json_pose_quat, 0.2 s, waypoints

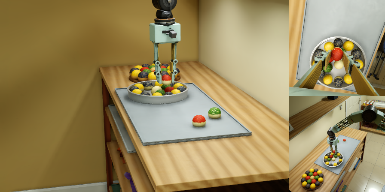R 997 202 111, 0 -1 -100, -99 -11 0, 45. Base. Camera 521 -1830 630, 18 94 -28, 98 -19 -2
{"arm": {"position": [0.997, 0.202, 0.111], "rotation": [0.001, 0.744, -0.669, 0.003], "gripper": 0.045}, "base": [0.000, 0.000, 0.000]}

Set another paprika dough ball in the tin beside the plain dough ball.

{"arm": {"position": [0.986, 0.250, 0.111], "rotation": [0.002, 0.726, -0.688, -0.001], "gripper": 0.044}}
